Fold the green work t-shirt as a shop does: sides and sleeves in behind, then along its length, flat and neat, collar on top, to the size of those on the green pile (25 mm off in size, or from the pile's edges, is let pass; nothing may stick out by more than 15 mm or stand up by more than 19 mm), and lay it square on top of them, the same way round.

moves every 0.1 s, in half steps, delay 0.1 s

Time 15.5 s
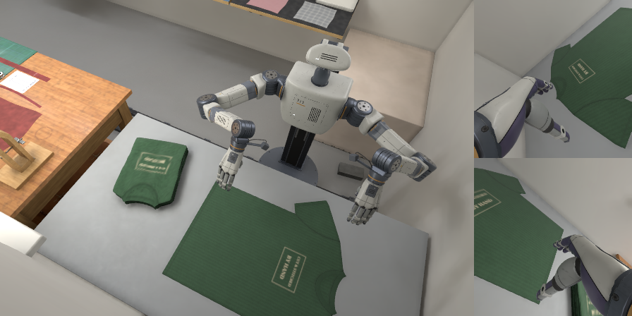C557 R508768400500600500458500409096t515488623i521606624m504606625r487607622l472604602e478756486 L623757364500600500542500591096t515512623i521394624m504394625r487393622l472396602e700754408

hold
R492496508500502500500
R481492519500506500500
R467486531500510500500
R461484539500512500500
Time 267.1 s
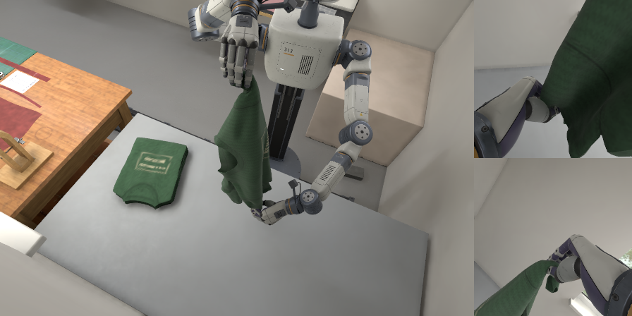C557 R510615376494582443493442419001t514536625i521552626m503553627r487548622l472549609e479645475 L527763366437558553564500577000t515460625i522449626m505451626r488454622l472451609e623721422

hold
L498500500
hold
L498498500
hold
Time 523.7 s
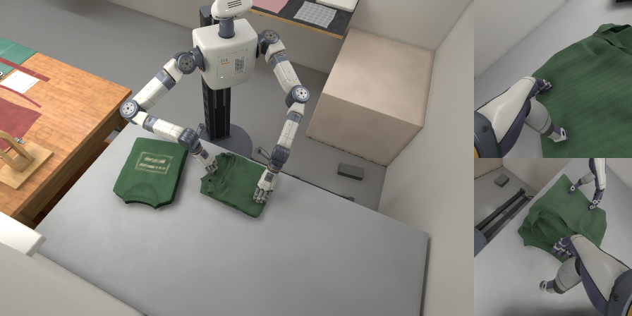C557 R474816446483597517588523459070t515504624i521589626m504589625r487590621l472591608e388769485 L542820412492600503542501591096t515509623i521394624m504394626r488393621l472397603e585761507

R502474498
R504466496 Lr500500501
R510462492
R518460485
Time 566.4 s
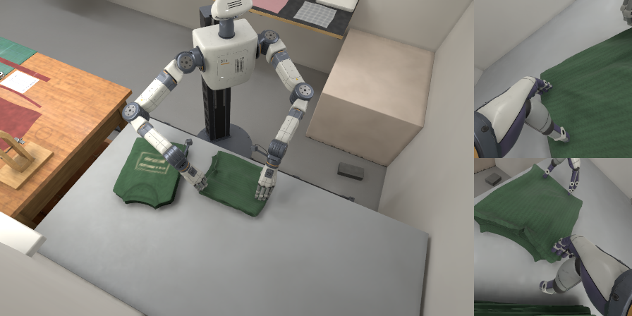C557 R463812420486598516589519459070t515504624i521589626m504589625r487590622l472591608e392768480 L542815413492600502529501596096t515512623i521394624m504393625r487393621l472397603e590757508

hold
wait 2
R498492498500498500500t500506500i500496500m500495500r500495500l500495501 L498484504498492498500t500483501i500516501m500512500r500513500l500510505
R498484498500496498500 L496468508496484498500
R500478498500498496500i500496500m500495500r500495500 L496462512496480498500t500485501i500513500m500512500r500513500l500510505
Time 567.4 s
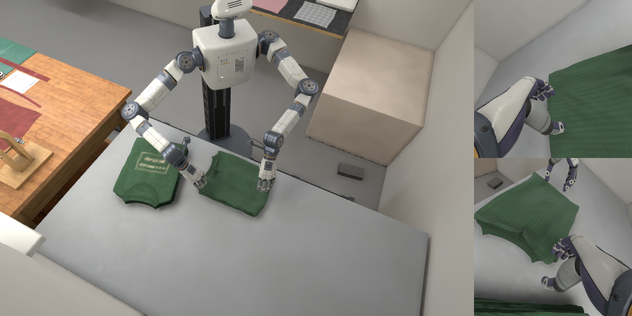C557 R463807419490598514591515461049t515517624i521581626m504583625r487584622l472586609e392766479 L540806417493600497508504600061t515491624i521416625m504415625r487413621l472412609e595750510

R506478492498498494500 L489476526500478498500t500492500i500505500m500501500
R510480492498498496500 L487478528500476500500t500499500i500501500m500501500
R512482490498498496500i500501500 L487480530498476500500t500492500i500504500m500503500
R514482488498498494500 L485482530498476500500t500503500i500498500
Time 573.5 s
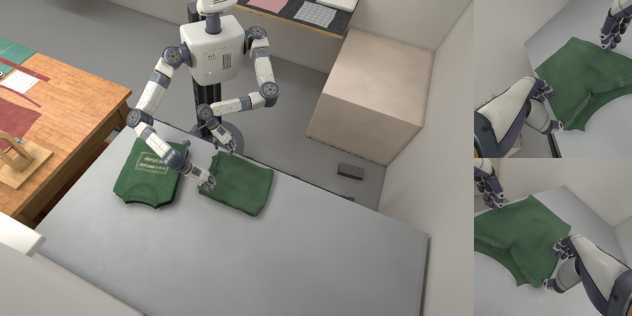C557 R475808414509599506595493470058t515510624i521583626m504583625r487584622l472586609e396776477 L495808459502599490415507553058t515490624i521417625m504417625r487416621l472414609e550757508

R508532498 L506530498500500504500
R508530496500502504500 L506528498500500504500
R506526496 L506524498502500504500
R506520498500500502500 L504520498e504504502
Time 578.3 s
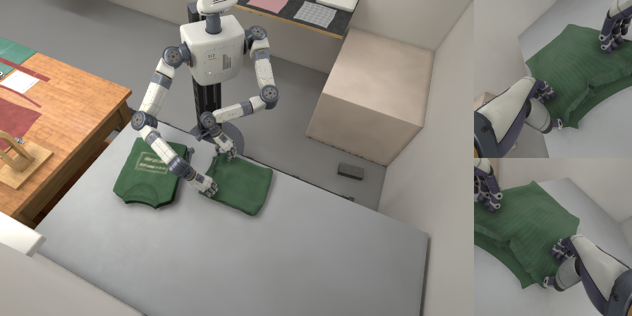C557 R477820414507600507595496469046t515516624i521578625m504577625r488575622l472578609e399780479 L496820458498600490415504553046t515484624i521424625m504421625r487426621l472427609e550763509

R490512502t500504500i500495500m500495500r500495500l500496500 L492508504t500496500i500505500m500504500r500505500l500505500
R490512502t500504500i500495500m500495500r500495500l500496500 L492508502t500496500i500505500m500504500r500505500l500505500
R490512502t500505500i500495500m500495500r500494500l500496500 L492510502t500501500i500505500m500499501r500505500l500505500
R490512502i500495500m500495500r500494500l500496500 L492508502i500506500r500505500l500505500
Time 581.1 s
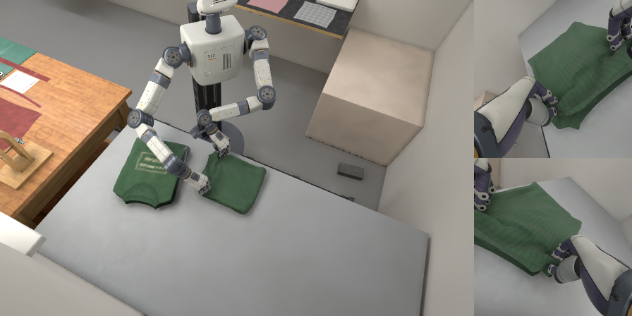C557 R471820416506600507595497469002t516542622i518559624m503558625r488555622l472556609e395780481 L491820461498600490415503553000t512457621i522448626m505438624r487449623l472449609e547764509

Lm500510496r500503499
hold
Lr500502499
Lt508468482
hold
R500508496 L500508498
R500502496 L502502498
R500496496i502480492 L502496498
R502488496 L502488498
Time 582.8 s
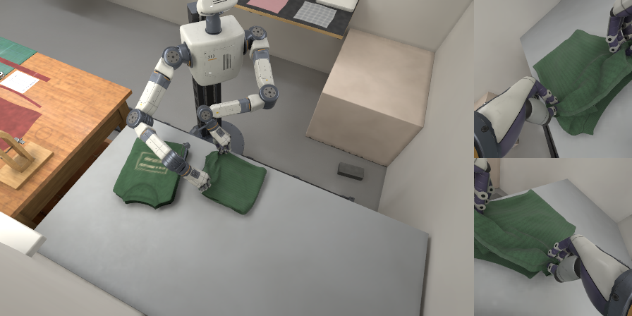C557 R472811415505600507595497469000t517544622i526559625m503559626r488553622l472555609e395776478 L493810461498600491415503553000t511456621i522448626m504439624r487451622l472450609e549760508

R502488498m502485493l500499500 L500490500
Rr500499500
Rt504533480
hold
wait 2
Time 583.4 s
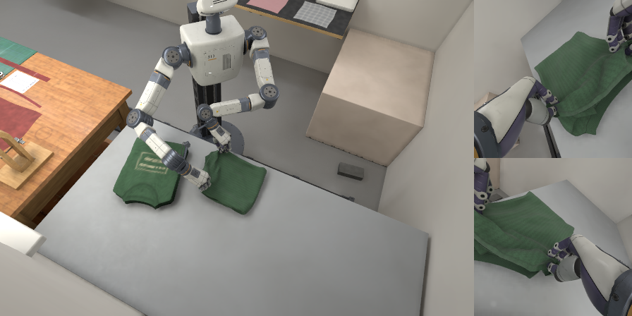C557 R472809414505600507595497469000t517544622i526559625m503559626r487553622l472554609e395776478 L493809461498600491415503553000t511456621i522448626m504439624r487451622l472450609e549760508

R500504502 L500504500
R498510502 L500510500
R498514500 L500514500500500498500
R498516500 L500516500
R500516500 L498516498498500498500e492500498
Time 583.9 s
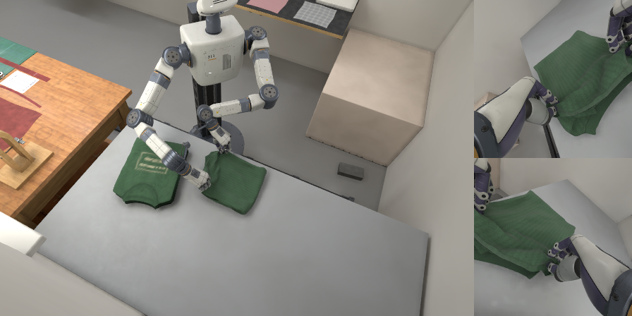C557 R472811415505600507595497469000t517544622i526559625m503559626r487553622l472554609e395777479 L493811461499600491415504553000t511456621i522448626m504439624r487451622l472450609e549761508

R498518500 L498518498498500498500
R498520502 L498516498
R498520502 L500518500500500498500
R500518500 L500516500
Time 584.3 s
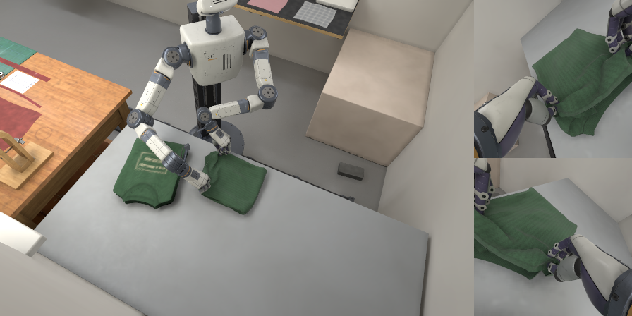C557 R472815415505600508595497469000t517544622i526559625m503559626r487553622l472554609e395778479 L492815460500600490415505553000t511456621i522448626m504439624r487451622l472450609e548761508

R500516500 L500516500500500498500
R498514502 L500514500498500498500
R498512502 L498512500
L498508500
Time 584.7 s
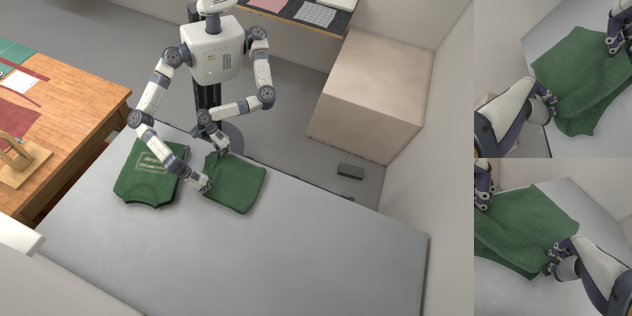C557 R472818415505600507595497469000t517544622i526559625m503559626r487553622l472554609e395779480 L492818460501599489415507553000t511456621i522448626m504439624r487451622l472450609e547763509

hold
hold
L500502500502500500500t508470484l500499500
Lt506484493i498514494m500501499r499491501l498491502
Lt504513502i500487501m500487501r499478502l497479503
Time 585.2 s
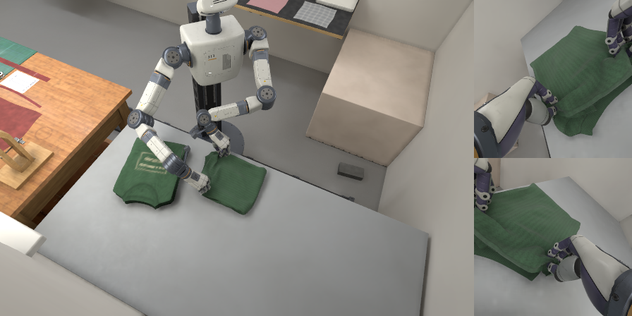C557 R471818415505600507595497469000t517544622i526559625m503559626r487553622l472554609e395779480 L492818460501599490415507553000t511456621i522448626m504439624r487451622l472449609e546763509

L498502498t504534503i500468500m500477501r500470501l499468501
Lt504538503i499468499m500478501r500473499l502474499
Lt502534500i499477498r501484498l502484497
L500500500t501514499i499492498m500495500r501491498l502493498
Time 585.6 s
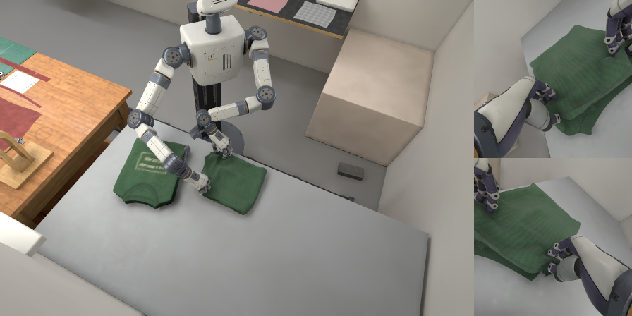C557 R471818415505600507595497469000t517544622i526559625m503559626r487553622l472554609e395779480 L492818460501600490415506553055t515487624i522418626m504417626r487420623l471417611e546763509

Lt500501500
L498500500i500501500m500501500r500502500l501501499
Lt500490501i500505501m500503500r500506500l500506500
Lt500485500i500509500m500505499l500506500
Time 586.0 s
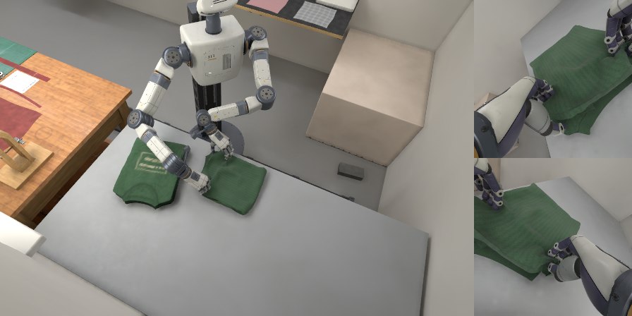C557 R471818415505600507595497469000t517544622i526559625m503559626r487553622l472554609e395779480 L491818460501599490415507553063t515493624i521415625m504415626r487416621l473415609e546763509

Lt500488500i500507500r500505500l500504500
L498502498t500493499i500505499m500505499r500505500l500505500
Li500504499m500506500r500507500l500507500
L498500500i500503500r500507500l500507500
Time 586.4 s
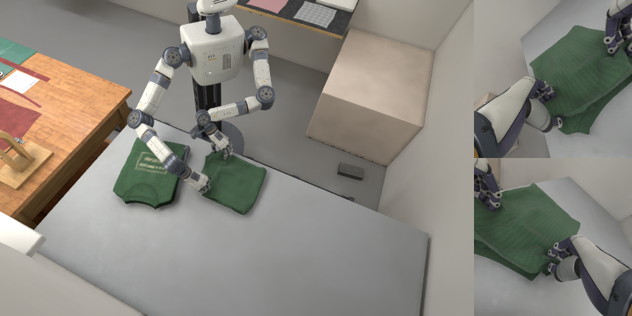C557 R471818415505600507595497469000t517544622i526559625m503559626r487553622l472554609e395779480 L491818460501599490415507553044t516481624i521424625m504421624r487423622l472421609e545763509

Lt500501500
L498500500m500502500r500504500l500503500
Li500501500m500502500l500502500
Ll500502500
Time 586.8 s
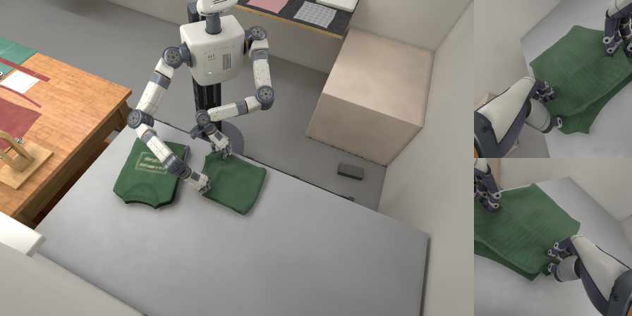C557 R471818415505600507595497469000t517544622i526559625m503559626r487553622l472554609e395779480 L491818460501599490415507553041t516481624i521426625m504425625r487430621l472428609e545763509

Lr500501500
L498500500r500501500l500501500
hold
Lm500501500
hold
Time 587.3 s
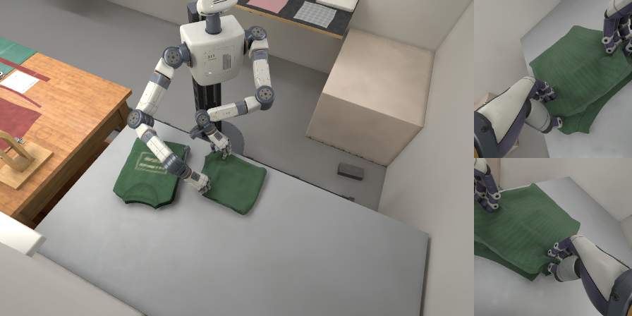C557 R471818415505600507595497469000t517544622i526559625m503559626r487553622l472554609e395779480 L491818460501599490415507553040t516481624i521426625m504426625r487431621l472429609e545763509

hold
L500504500500500498500l500501500
L500506500r500501500
L500510500e496516504
L500510498e494522506
L500512500e498522508
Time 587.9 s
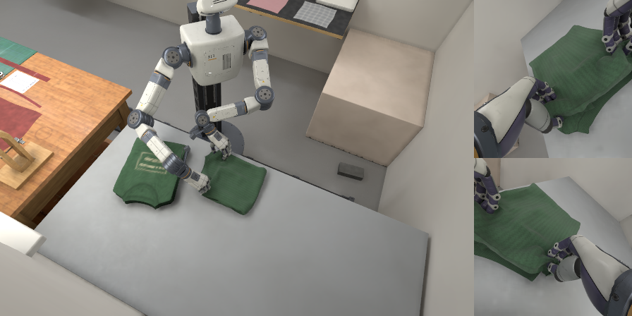C557 R471819415505600507595497469000t517544622i526559625m503559626r487553622l472554609e395779480 L491820460502599490416507553040t516481624i521426625m504426625r488432621l472430609e544766509

R500502498 L500510500498500498500
R500500500 L500500500500500500500
hold
hold
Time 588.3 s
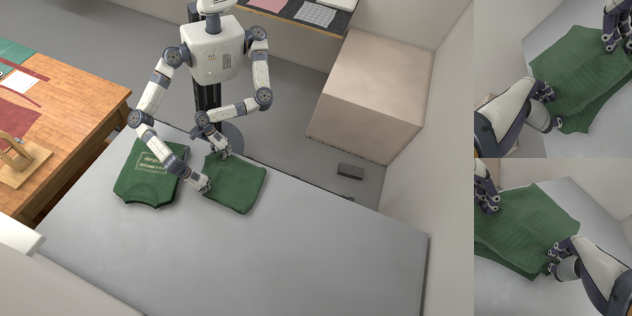C557 R471818415505600507595497469000t517544622i526559625m503559626r487553622l472554609e395779480 L491820460503599490416508553040t516481624i521427625m504427625r488432621l472430609e544767510

hold
hold
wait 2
L500504500498500498500
L500506500
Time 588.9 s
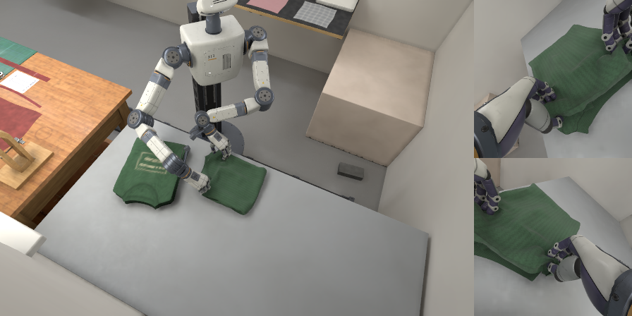C557 R471818415505600507595497469000t517544622i526559625m503559626r487553622l472554609e395779480 L491820460503599490416508553040t516481624i521427625m504427625r488432621l472430609e544767510

L500506498500500500500
L500506498
hold
L500506500
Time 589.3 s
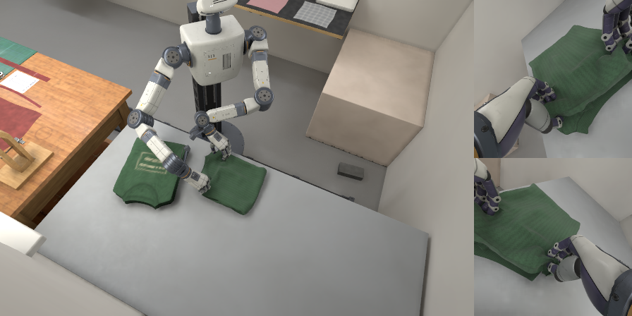C557 R471818415505600507595497469000t517544622i526559625m503559626r487553622l472554609e395779480 L491820460503599489416509553040t516482624i521427625m504427625r488432621l472430609e544767510

R500502498 L500508500m500500501
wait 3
L500508498
hold
hold
L500502498
L500500498
L500498500
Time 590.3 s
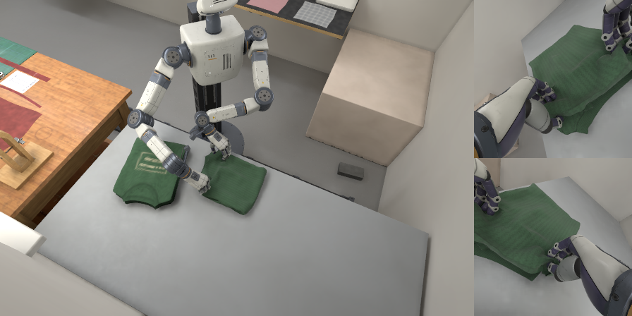C557 R471818415505600507595497469000t517544622i526559625m503559626r487553622l472554609e395779480 L491820460503599489416509553040t516482624i521427625m504427625r488432621l472430609e544767510

L500496500i500501500
hold
hold
Lm500501500
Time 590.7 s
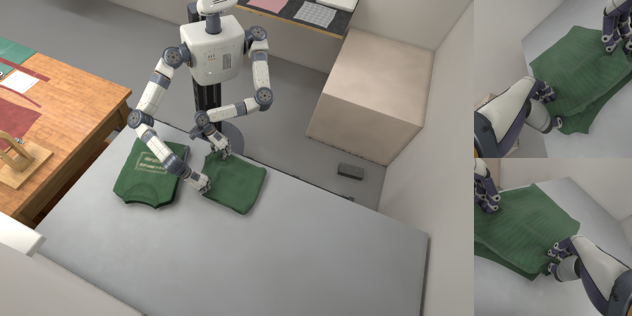C557 R471818415505600507595497469000t517544622i526559625m503559626r487553622l472554609e395779480 L491819460503599489416508553039t516482624i521427625m504428625r488432621l472430609e544767510

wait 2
L500494500500500502500t499501500i500499500m500499500r500499500l500499500
L500490500t499505501i500493501m500493501r500491501l500491501
L500486500t499510500i500487500m500487500r500486501l500483500
L500486500t500511500i500487500m500487500r500486500l500483499
L502486498r500487499
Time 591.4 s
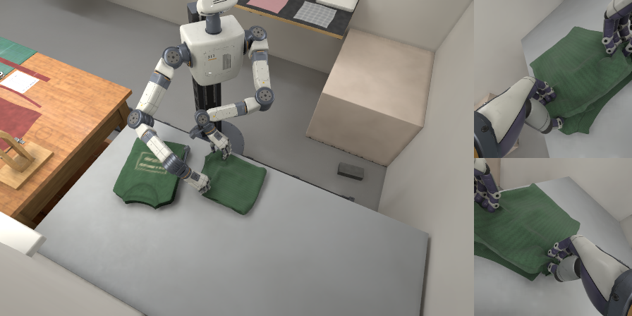C557 R471818415505600507595497469000t517544622i526559625m503559626r487553622l472554609e395779480 L491817460502599489416508553055t515488624i521418626m504418626r487422622l472418610e545766509

L502488498r500492499
L502488498l500498500
L500488500500500502500r500499500
L502490498
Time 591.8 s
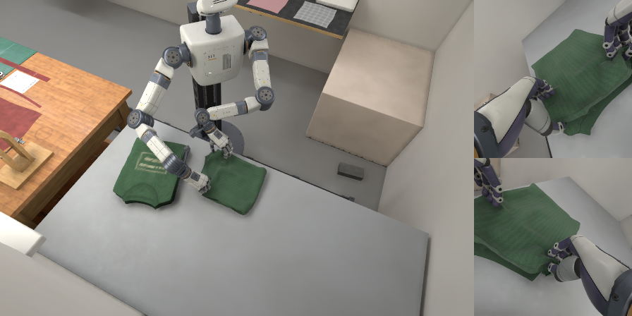C557 R471818415505600507595497469000t517544622i526559625m503559626r487553622l472554609e395779480 L491815460502599489415508553066t515494624i521413625m504413625r487412621l472410609e545765509

L504494496
L504500496
L502506498
L500510500
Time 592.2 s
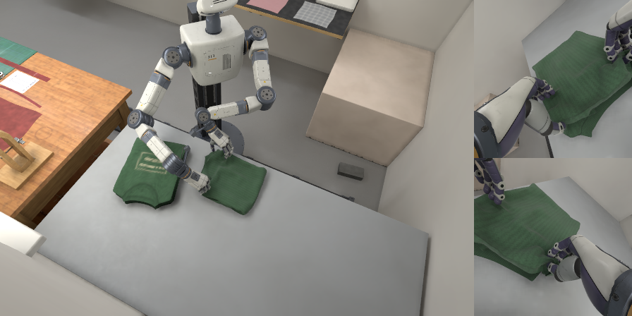C557 R471818415505600507595497469000t517544622i526559625m503559626r487553622l472554609e395779480 L491814459502599489415507553066t515494624i521413625m504413625r487412621l472410609e546765509

L500510500
hold
hold
hold
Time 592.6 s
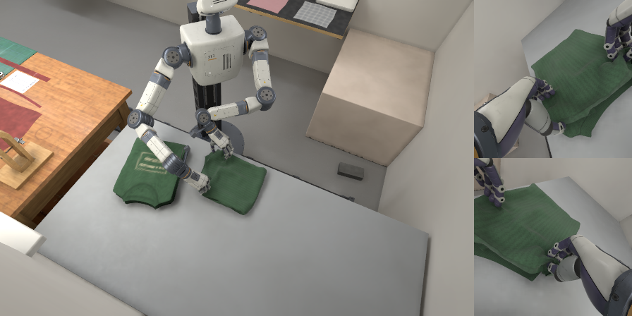C557 R471818415505600507595497469000t517544622i526559625m503559626r487553622l472554609e395779480 L491815460501599489415507553066t515494624i521413625m504413625r487412621l472410609e546765509

L500502500
L500508500
L500512500
L502512500
L500512500
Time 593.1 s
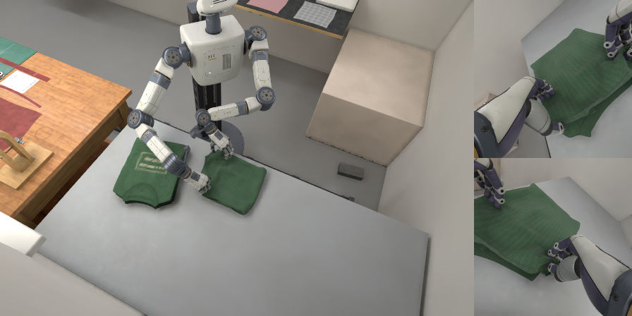C557 R471818415505600507595497469000t517544622i526559625m503559626r487553622l472554609e395779480 L491817460502599489415507553066t515494624i521413625m504413625r487412622l472410609e546766510

L500512500
L500512500
L500512500
L500514500
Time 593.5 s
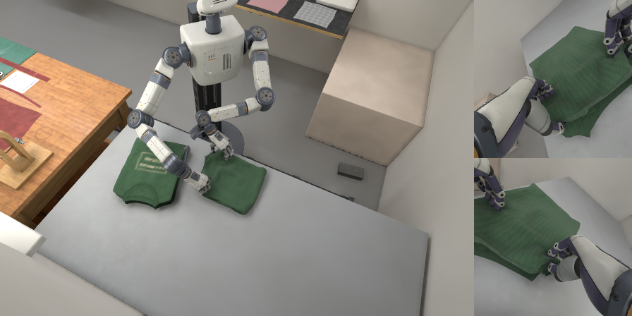C557 R471818415505600507595497469000t517544622i526559625m503559626r487553622l472554609e395779480 L492819460502599489415507553066t515494624i521413625m504413625r487412622l472410609e545767510

L500512500
L500512500
L500500500
hold
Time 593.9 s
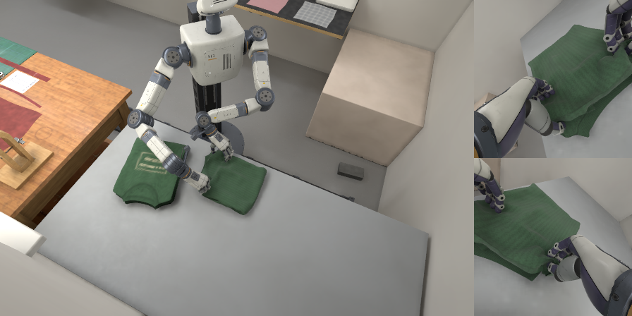C557 R471818415505600507595497469000t517544622i526559625m503559626r487553622l472554609e395779480 L492820460502599489415507553066t515494624i521413625m504412625r487412622l472410609e545768510

Lt500500501
hold
Lm501501500
hold
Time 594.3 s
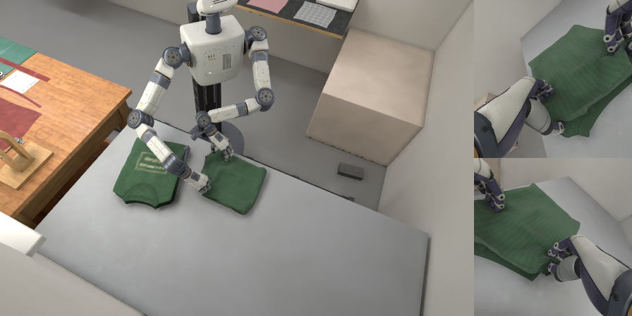C557 R471818415505600507595497469000t517544622i526559625m503559626r487553622l472554609e395779480 L492820460502599489415507553066t515493625i521413625m504412625r487412622l472410609e545768510

hold
L500504498i500501500r500505500l500504500
L500506498t500496500i500504500m500502500r500506500l500506500
Lt500491500i500506500m500503500
L500506498t500489499i500506500m500503500l500502500
